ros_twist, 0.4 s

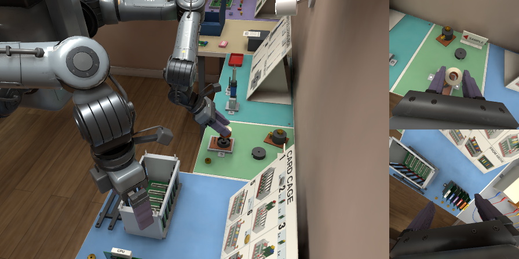R 415 -402 330, 4 0 -100, 76 -65 3, 94. L 530 100 110, 69 12 -72, 17 -98 0, 40. Base. Camera 625 -726 825, -18 73 -66, 98 21 -3

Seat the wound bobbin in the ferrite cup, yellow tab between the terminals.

right_twist: {linear: {x: 0.000, y: 0.000, z: 0.000}, angular: {x: 0.00, y: 0.00, z: 0.00}}
right_gripper: {position: 0.094}
left_twist: {linear: {x: -0.010, y: 0.037, z: -0.015}, angular: {x: -0.01, y: 0.01, z: 0.70}}
left_gripper: {position: 0.038}
cmd_vel: {linear: {x: 0.000, y: 0.000}, angular: {z: 0.000}}
